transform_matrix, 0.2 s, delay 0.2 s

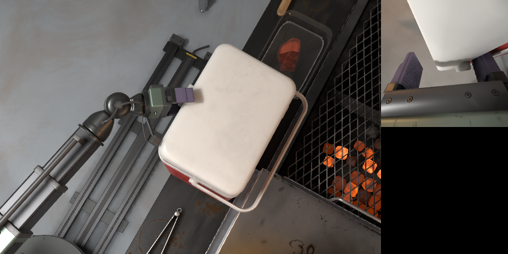R 792 -246 350, 60 -76 -24, -20 15 -97, 80. Camera 486 -445 1604, 20 12 -97, 50 -86 0
matrix: -0.775 -0.198 0.600 0.792 -0.629 0.150 -0.763 -0.246 0.061 -0.969 -0.241 0.350; gripper: 0.080

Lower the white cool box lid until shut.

matrix: -0.772 -0.220 0.596 0.815 -0.630 0.136 -0.765 -0.241 0.087 -0.966 -0.243 0.348
